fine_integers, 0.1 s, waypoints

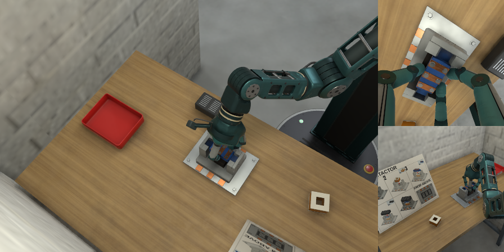R 538 -211 83, 1 0 -100, -99 -14 -1, 34, tips 0 -40 153, 17 10 153, -14 8 153. Base. Camera 882 36 1047, -30 -34 -89, -68 73 -5
53847,-21140,8340,-23685,20589,-71,3407,0,-3997,15262,1714,990,15289,-1406,812,15271,0,0,0

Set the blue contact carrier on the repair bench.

53904,-21152,8308,-23774,20633,-60,2709,0,-4068,15247,1214,690,15289,-907,512,15271,0,0,0
